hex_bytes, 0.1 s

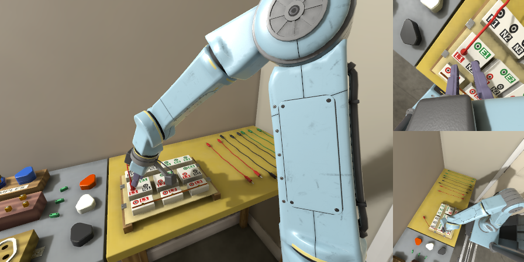R -185 333 411, -42 90 9, 23 0 97, 23. Camera 426, -2 41 91, 100 4 0

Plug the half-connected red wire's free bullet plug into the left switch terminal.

8078487DB84879073EAFE
